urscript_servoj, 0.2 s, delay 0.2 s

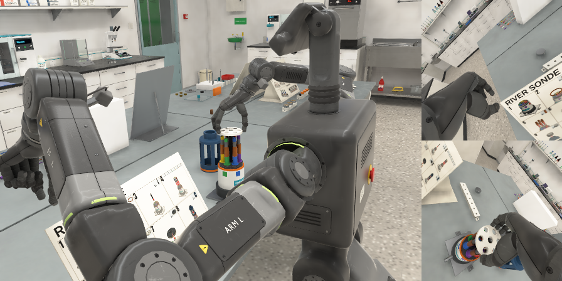R joints 132 78 -109 129 98 -64 15, 377 -247 251, 1 0 -100, 80 60 1, 73, tips 15 4 124, 21 92 125, 4 93 125, -13 86 121, -27 87 110. L joints 141 89 -101 111 90 -90 22, 382 440 332, 0 0 -100, -100 0 0, 9, tips 15 -30 124, 15 -65 125, 6 -43 74, -10 -40 66, -22 -39 60. Torso joints 262. Base. Camera -161 747 626, 50 -80 -34, -85 -52 -3
servoj([2.3113, 1.3701, -1.9030, 2.2490, 1.7183, -1.1135, 0.2635]) # right
rq_move(60) # right
set_thumb([0.015, 0.004, 0.124]) # right
set_index([0.021, 0.092, 0.125]) # right
set_middle([0.004, 0.093, 0.125]) # right
set_ring([-0.013, 0.086, 0.121]) # right
set_little([-0.027, 0.087, 0.110]) # right
servoj([2.4674, 1.5562, -1.7569, 1.9451, 1.5746, -1.5714, 0.3878]) # left
rq_move(230) # left
set_thumb([0.015, -0.030, 0.124]) # left
set_index([0.015, -0.065, 0.125]) # left
set_middle([0.006, -0.043, 0.074]) # left
set_ring([-0.010, -0.040, 0.066]) # left
set_little([-0.022, -0.039, 0.060]) # left
set_torso([0.262])
set_base([0.000, 0.000, 0.0000])

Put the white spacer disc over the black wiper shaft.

servoj([2.2747, 1.3817, -1.9185, 2.2670, 1.6744, -1.0788, 0.2693]) # right
rq_move(99) # right
set_thumb([0.014, 0.017, 0.124]) # right
set_index([0.021, 0.083, 0.126]) # right
set_middle([0.004, 0.089, 0.125]) # right
set_little([-0.027, 0.088, 0.109]) # right
set_thumb([0.016, -0.030, 0.124]) # left
set_middle([0.006, -0.044, 0.074]) # left
set_little([-0.021, -0.039, 0.060]) # left
set_base([0.000, 0.000, 0.0002])
